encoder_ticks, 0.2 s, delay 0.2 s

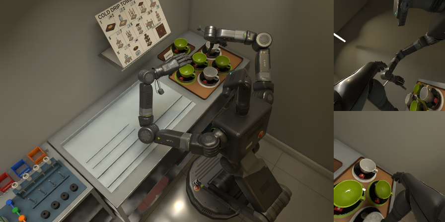R joints 144 39 -121 86 -91 113 -59, 541 -351 208, 0 -2 -100, 2 -100 2, 96, tips 15 -24 116, 21 117 117, 4 118 119, -13 118 115, -28 113 96. L joints 88 32 -30 92 131 -71 -57, 470 49 347, 13 -79 -60, 43 59 -69, 96, tips 15 24 117, 21 -117 117, 3 -118 118, -12 -118 115, -28 -115 94. Torso joints 154. Base. Camera -193 750 1284, 43 -39 -81, -67 -74 0
3681,2495,674,3031,1007,3329,1373,96,15,-24,116,21,117,117,4,118,119,-13,118,115,-28,113,96,3046,2407,1707,3094,3535,1235,1403,96,15,24,117,21,-117,117,3,-118,118,-12,-118,115,-28,-115,94,154,0,0,2048

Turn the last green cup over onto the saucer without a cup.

done
